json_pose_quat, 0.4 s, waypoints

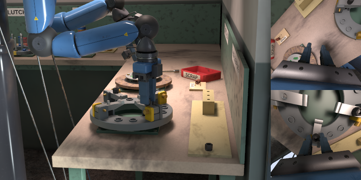R 387 -268 108, 0 0 -100, 62 78 0, 28. L 400 67 177, 38 -18 -91, -85 -45 -26, 30. Base. Camera 228 -1557 511, 9 96 -28, 99 -10 -2
{"right": {"position": [0.387, -0.268, 0.108], "rotation": [0.000, 0.330, 0.944, 0.002], "gripper": 0.028}, "left": {"position": [0.400, 0.067, 0.177], "rotation": [0.024, -0.824, 0.524, -0.215], "gripper": 0.030}, "base": [0.000, 0.000, 0.000]}

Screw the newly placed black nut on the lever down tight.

{"right": {"position": [0.387, -0.268, 0.109], "rotation": [-0.001, -0.128, 0.992, 0.001]}, "left": {"position": [0.400, 0.066, 0.177]}}
